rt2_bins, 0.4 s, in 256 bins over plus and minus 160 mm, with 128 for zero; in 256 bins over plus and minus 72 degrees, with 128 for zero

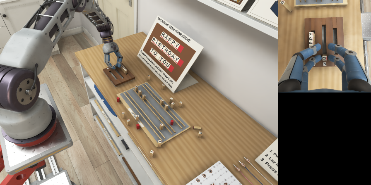R 708 361 52, 0 -44 -90, -100 0 0, 17, tips 18 -16 147, 18 16 146, -18 17 147, -18 -17 147. Base. Camera 294 -554 834, 38 59 -72, 85 -53 1

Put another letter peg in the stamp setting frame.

0 128 128 131 128 128 128 215 128 126 128 128 129 128 128 129 128 128 128 128 128 128 128
